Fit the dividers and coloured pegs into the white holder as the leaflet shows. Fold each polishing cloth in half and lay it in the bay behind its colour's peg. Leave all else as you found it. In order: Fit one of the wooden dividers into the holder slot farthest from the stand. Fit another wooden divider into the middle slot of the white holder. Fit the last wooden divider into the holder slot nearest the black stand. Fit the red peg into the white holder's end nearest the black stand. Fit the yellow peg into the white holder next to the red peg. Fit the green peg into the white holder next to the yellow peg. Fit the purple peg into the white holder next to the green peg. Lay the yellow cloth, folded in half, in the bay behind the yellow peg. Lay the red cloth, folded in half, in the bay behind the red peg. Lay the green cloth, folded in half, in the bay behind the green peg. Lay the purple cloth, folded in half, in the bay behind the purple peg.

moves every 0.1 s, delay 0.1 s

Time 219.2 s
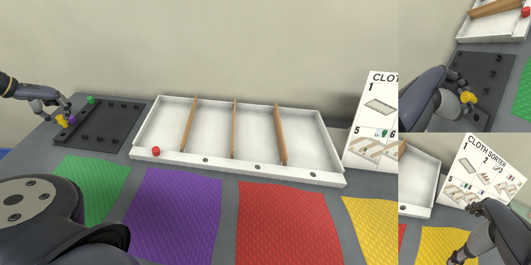C546 R615584298500600500553500585096t515488623i521606624m504606625r487607622l472604602e630574212 L384604366500600500427500432018t515470624i524437625m506436625r490457556l478458551e375539276 E532546

L545499490500506500500t501494498i499504499m500504498e502489496
L545500490500506499500t500496499i500503499m500503499r500500501
L545500490500505499500t500497499i500502499m500502499r500501502l501501502
L544499490500505500500t500497499r500501503
L544499490500506500500r500501503l501501503
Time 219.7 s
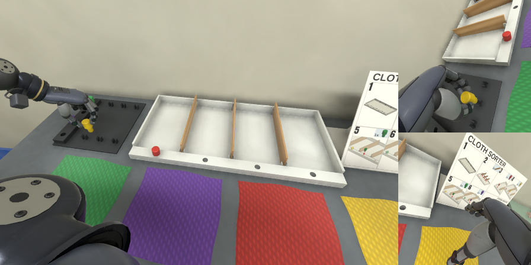C546 R615584298500600500553500585096t515488623i521606624m504606625r487607622l472604602e630574212 L411603360500600500419500441019t515471624i524437625m506436625r490458557l478458552e375534274 E532546

L545500490500506499500t501493498
L545500490500506499500t501489497i499504499m500504498r500499500l500500499
L545500490500506500500t501487497i499505499m500505498r500499498
L545500490500505500500t501486497i499506499m500506498
L545500490500505499500t501486496i499507498r500499498l500499498
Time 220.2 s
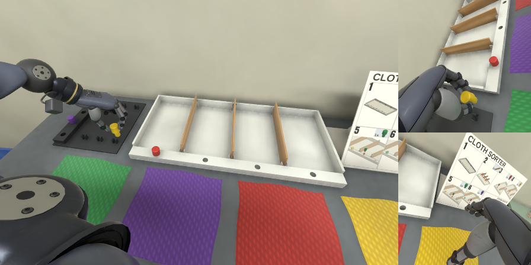C546 R615584298500600500553500585096t515488623i521606624m504606625r487607622l472604602e630574212 L435603355500600500413500450018t515470624i524437625m506436625r490458559l478459553e377532279 E532546

L544499490500506499500t501489497r500499498
L544499490500506500500t501492498i499505499m500505498
L545500490500506500500t500494498i499504499m500504498
L545500490500506500500t500496499i499503499m500503499
L544500490500505499500t500497499i499502499m500502499r500501501l501501501
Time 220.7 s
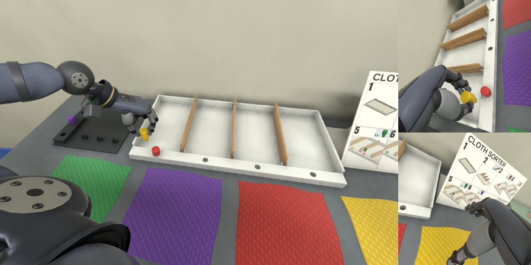C546 R615584298500600500553500585096t515488623i521606624m504606625r487607622l472604602e630574212 L460603349500600500408500460018t515470624i524437626m506436625r490457556l478458551e379535291 E532546

L544500490500505499500r500501502l501501502
L545499489500506500500t501494498m500503499
L545499490500506500500t501491498i500504499m500504499
L545500490500505499500t501488497i499505499m500505498r499500499l500499499
L544500490500505499500t501486497i499507499m500507498
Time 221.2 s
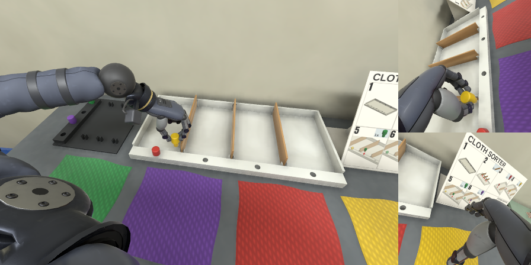C546 R615584298500600500553500585096t515488623i521606624m504606625r487607622l472604602e630574212 L484603344500600500405500470019t515470624i524437625m506436625r490458558l479459553e387553310 E532546

L539501491501505500500t501487497r500499498
L533503493501505500500t501490497i499506498m500506498
L522508495500503500500t501493498i499504498m500505498r500499499l500500499
L512511497t500495499i499503499m500503499
L504514498t500496499i500502500r500501501l500500501
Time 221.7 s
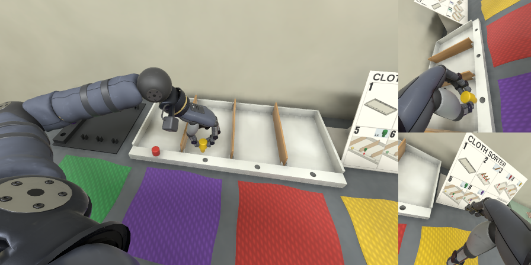C546 R615584298500600500553500585096t515488623i521606624m504606625r487607622l472604602e630574212 L503605340500600500403500478018t515470624i524437625m507436625r490457556l478458551e402572325 E532546

L501515499t500496499i500501500m500502499r500501502l501501502
L500514500t500497499r500501503
L500513500500501500500m500501499r500501503l501501502
L499510500t500498500r500501503l500501503
L499506499t500495499
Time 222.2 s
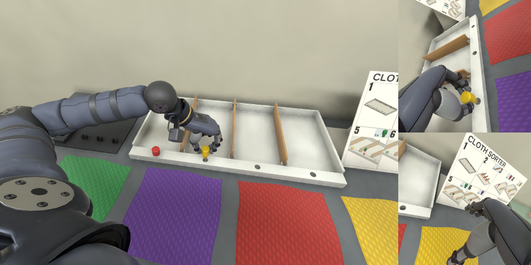C546 R615584298500600500553500585096t515488623i521606624m504606625r487607622l472604602e630574212 L505612339500600500402500478020t515471624i524437626m507436625r490458559l479459553e402575324 E532546

L500502500m499502500l500500501
Lr500500499
L500500500t501495499
Lt501496499
hold
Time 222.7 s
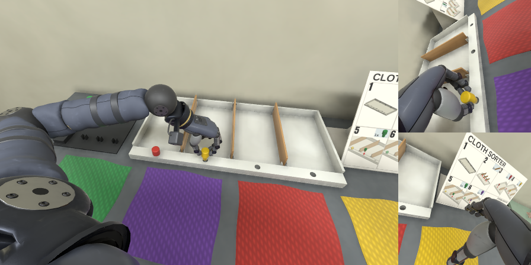C546 R615584298500600500553500585096t515488623i521606624m504606625r487607622l472604602e630574212 L504614339500600500402500479019t515470624i524436626m506435625r490459560l478460555e402575324 E532546

L501500500t500497499
L501502499
L501503499t500496499
L500504500
L500505500i499502499
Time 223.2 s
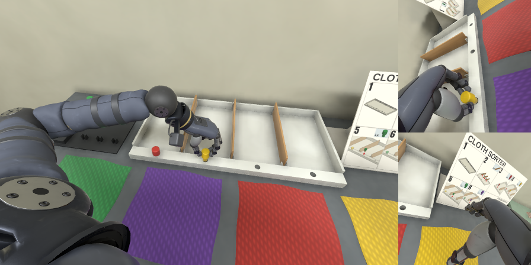C546 R615584298500600500553500585096t515488623i521606624m504606625r487607622l472604602e630574212 L505615339500600500402500479019t515471624i524436626m506435625r490459560l478460555e402575324 E532546

L500506500
L500505500t500495499l501500499
L500506500t500493499i500503500m500503499
L500507499t501491498i500504499m500505498r500499498l500499498
L499507499t501489497i499505499l500499498
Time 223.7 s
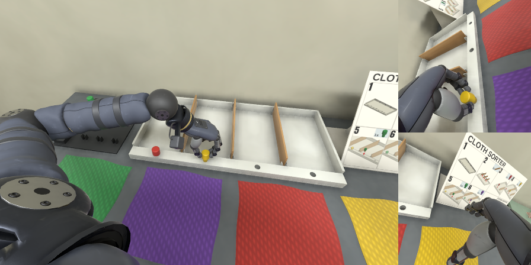C546 R615584299500600500553500585096t515488623i521606624m504606625r487607622l472604602e630574212 L505617339500600500402500479019t515470624i523437625m506436625r490459560l479460554e402576324 E532546

L499508500t501491497r500499497
L500508500t500493498i499504499m500504499l500499498
L500508500r500499498
L499507500t500492498
Lt501490498
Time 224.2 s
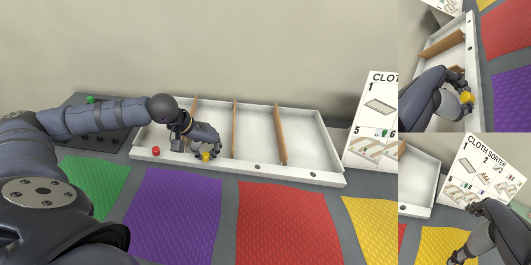C546 R615584299500600500553500585096t515488623i521606624m504606625r487607622l472604602e630574212 L505620339500600500402500479018t515470624i523437625m506436625r490458557l478458552e402577324 E532546

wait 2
L500503500t501485496i499507498m500508497
L500504500t502477492i499511496m500511495
L499505500t502474490i498513496m500513495
L499507500t503473490i498513496m500513495
L500508500t503472489i498513496m500513495
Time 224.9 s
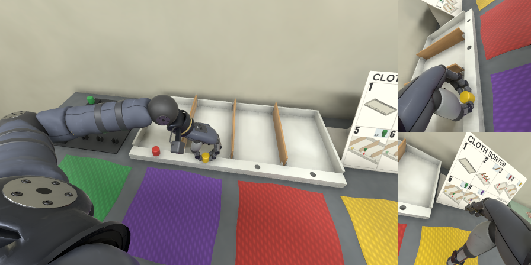C546 R615584299500600500553500585096t515488623i521606624m504606625r487607622l472604602e630574212 L505621339500600500402500479017t515469624i524438625m506437624r490457556l478458551e402577323 E532546

L500510500
L499511500t502474490i498512496
L499513500t503475491m499512496
L499514500t502476491m499511496
L499515500t502477491i498511496
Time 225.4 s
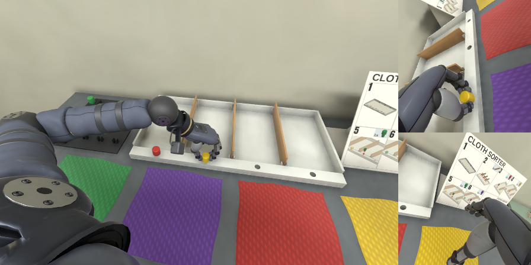C546 R615584299500600500553500585096t515488623i521606624m504606625r487607622l472604602e630574213 L505621340501600501402501478016t515469624i524439625m507437624r490457556l478458551e402577324 E532546

Lt502477492
Lt503476491
Lt503472490i498512496m500512496
Lt503471489i498513496
Lm500513495
L499511500
L499509500m499512495
L499507500
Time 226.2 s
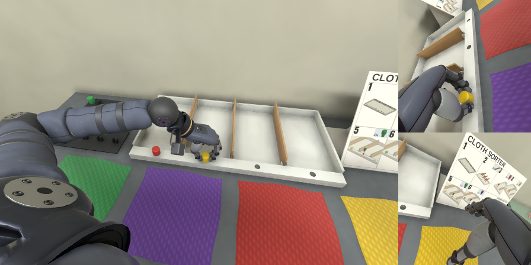C546 R615584299500600500553500585096t515488623i521606624m504606625r487607622l472604602e630574213 L505622340501600501402501479016t515470624i524440625m506437624r490457556l478458551e402578324 E532546

L499504500t503473490i497511496m499512496
L499502500t503474491m500511496
L499500500t503475491i498510496
L499499500t502477492m500510496
L499498500t502479492
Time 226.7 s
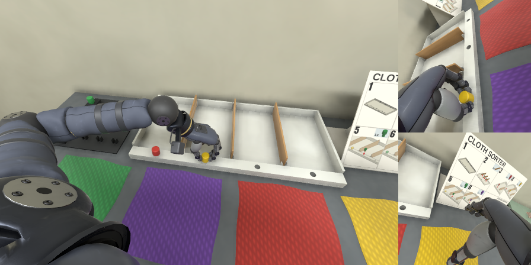C546 R615584298500600500553500585096t515488623i521606624m504606625r487607622l472604602e630574212 L505621339500600500402500479016t515469624i524439625m506437624r490457556l478458551e402577323 E532546

Lt502480494i498510497
L500498500t502481494i498509497m500510497
hold
Lt501482494m500509497
Lt501484495i498508498
Lm500508496
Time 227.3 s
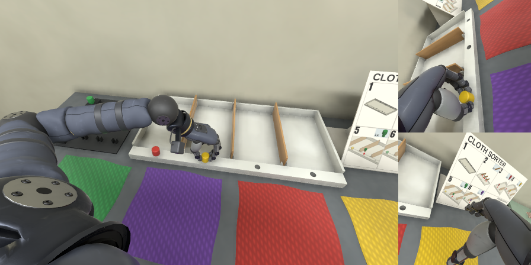C546 R615584298500600500553500585096t515488623i521606624m504606625r487607622l472604602e630574212 L505621339500600500402500479017t515470624i525439625m506436625r490457556l478458551e402577323 E532546

L500498500t501485495
L500497500i498507497m500508497
Lt501486496
hold
L499498499t501482494i498509497m500509496
Lt501480493i498510497m500510496
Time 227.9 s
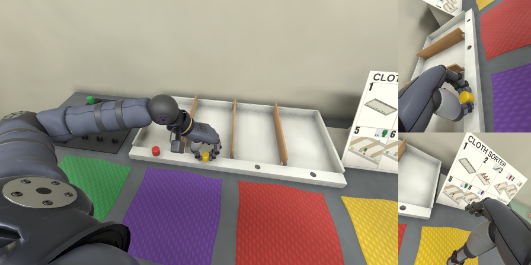C546 R615584298500600500553500585096t515488623i521606624m504606625r487607622l472604602e630574212 L505621339500600500402500479017t515470624i524438625m506437625r490457556l478458551e402577323 E532546

Lt501479493
hold
L500497500
L500495500
L500492499t501481494
L500491499
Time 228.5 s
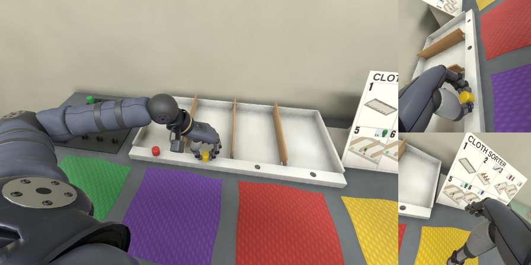C546 R615584298500600500553500585096t515488623i521606624m504606625r487607622l472604602e630574212 L505620339500600500402500479017t515469624i524438625m506436625r490457556l478458551e402577323 E532546

L500492500
L500492500t501482494i499509497
L500492499t501483494i499508497m500509496
L499494499
L499497500t501484495
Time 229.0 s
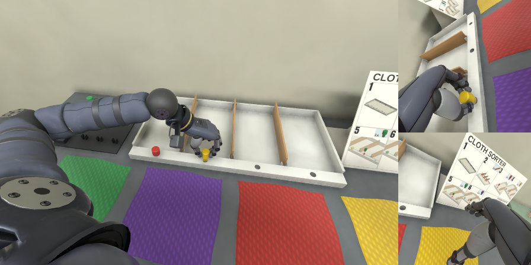C546 R615584298500600500553500585096t515488623i521606624m504606625r487607622l472604602e630574212 L505616339500600500402500479017t515470624i524439625m506436625r490457556l478458551e402576324 E532546

Lt501481494i498508497m500510496
Lt501478493i498510497m500511496
Lt502478492
Lm499511495
L500502500t502479493
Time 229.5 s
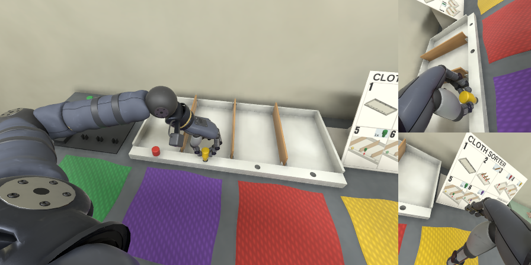C546 R615584298500600500553500585096t515488623i521606624m504606625r487607622l472604602e630574212 L505615339500600500402500479017t515470624i524439625m506437625r490457556l478458551e402576324 E532546

L500504500
L500505500t501481494i498509497m500510496
L500505499
L500505499
L500505500t501482494i498508497
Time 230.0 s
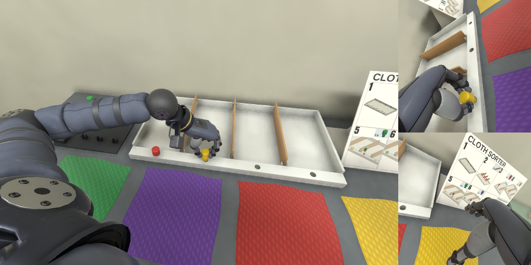C546 R615584298500600500553500585096t515488623i521606624m504606625r487607622l472604602e630574212 L505617339500600500402500479016t515470624i525439625m506437625r490457556l478458551e402576324 E532546

L500506500m500509496
L499507500t501483495
L499507500t501481494m500510496
L499507500t502479493i498509497m500511496
Lt502478492
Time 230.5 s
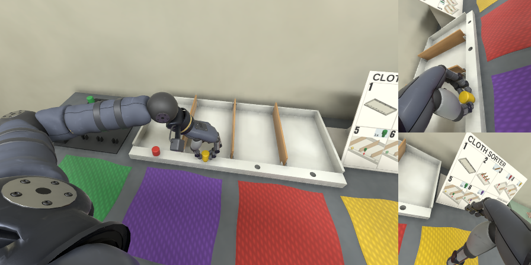C546 R615584299500600500553500585096t515488623i521606624m504606625r487607622l472604602e630574212 L505619339500600500402501479017t515470624i524439625m506437624r490457556l478458551e402577324 E532546

Li498510497
hold
hold
L499504500
L499505500
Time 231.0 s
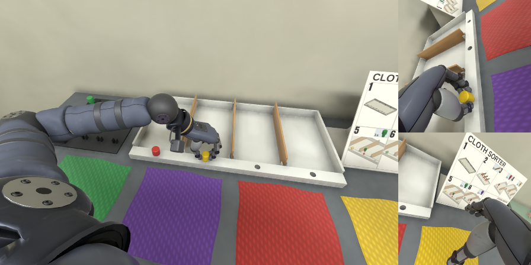C546 R615584298500600500553500585096t515488623i521606624m504606625r487607622l472604602e630574212 L505620339500600500402500479016t515469624i524439625m506436625r490457556l478458551e402577323 E532546

L499506500t501480493
L500507500
L500507500
L499507500
L499507500
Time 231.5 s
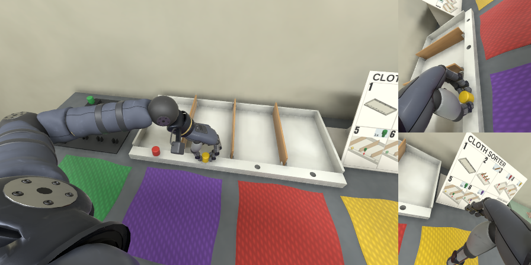C546 R615584299500600500553500585096t515488623i521606624m504606625r487607622l472604602e630574212 L505621339500600500402501479016t515470624i524439625m506437624r490457556l478458551e402578323 E532546

L499508500
hold
hold
L499504500t502478493i498509497
L499501500t501483495i498507498m500508497
L499500500t500494499i499502499m500503499
